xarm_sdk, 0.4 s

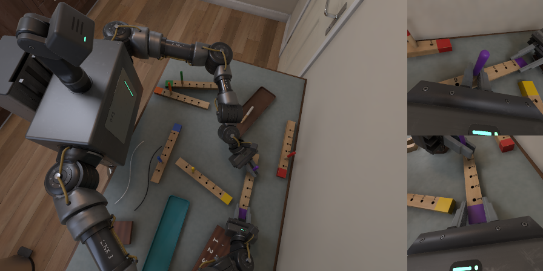R 609 -279 19, 17 80 -57, 98 -20 0, 34. L 648 -131 46, 65 -57 -51, -66 -75 0, 11. Base. Camera 421 -306 869, 0 36 -93, 99 10 4
right.set_servo_cartesian([608.8, -279.0, 18.7, 179.6, -55.2, 78.9])
right.set_gripper_position(264)
left.set_servo_cartesian([648.3, -130.9, 45.7, -179.8, -59.6, -41.7])
left.set_gripper_position(84)
base.move(0.0, 0.0, 0.0)

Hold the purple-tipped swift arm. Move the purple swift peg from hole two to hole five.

right.set_servo_cartesian([609.1, -279.6, 15.5, 179.9, -55.0, 78.6])
right.set_gripper_position(0)
left.set_servo_cartesian([648.8, -130.8, 34.4, -179.8, -59.0, -41.8])
left.set_gripper_position(3)
base.move(0.2, 0.0, 0.0)
